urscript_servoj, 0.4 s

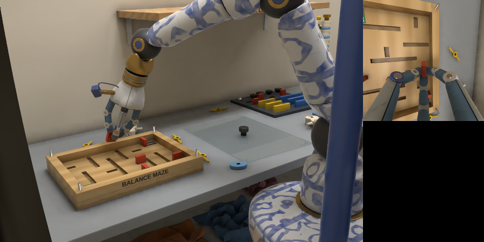R joints -64 19 -26 99 13 42 61, 461 364 86, 30 26 -92, 85 -50 13, 6, tips 0 -11 147, 11 7 147, -8 5 146. Torso joints 374. Base. Camera -450 723 433, 81 -50 -32, -53 -85 -3
servoj([-1.1104, 0.3284, -0.4622, 1.7200, 0.2355, 0.7271, 1.0612])
rq_move(245)
set_thumb([0.000, -0.011, 0.147])
set_index([0.011, 0.007, 0.147])
set_middle([-0.008, 0.005, 0.146])
set_torso([0.374])
set_base([0.000, 0.000, 0.0000])

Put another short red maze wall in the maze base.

rq_move(255)
set_thumb([0.001, 0.002, 0.141])
set_index([-0.002, -0.008, 0.137])
set_middle([-0.002, 0.001, 0.143])
set_base([0.000, 0.066, -0.0016])
